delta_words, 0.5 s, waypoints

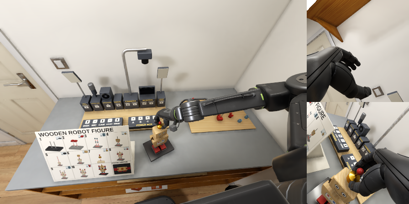R 34 508 309, -16 98 -10, -66 -3 75, 18, tips 13 24 103, 20 56 105, 5 53 105, -8 36 47, -18 35 43. L -441 171 242, 1 59 80, 26 77 -58, 50, tips 13 -8 104, 17 -71 106, 3 -70 105, -11 -71 102, -23 -72 92. Base. Head -12 48. Camera 1600, 0 74 67, 100 0 0

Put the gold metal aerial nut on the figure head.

R down 8 close 15t500512496i499494498m500493497r500499500l500500500 L right 0t500500500i500500500m500499500r500500500l500500500 B500500500
